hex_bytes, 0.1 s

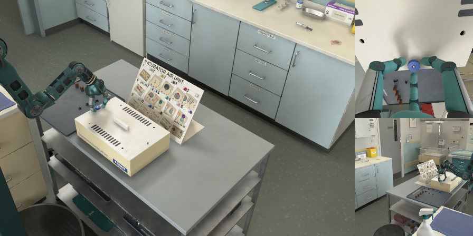R -356 1179 1468, 0 100 0, -97 0 -23, 39, tips 0 -28 152, 24 14 152, -24 14 152. Base. Camera 1308, 3 65 76, 100 -4 0

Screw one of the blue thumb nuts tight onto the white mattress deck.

800800800800800800C518008497FF7CE7D38008397EA7FF800800800
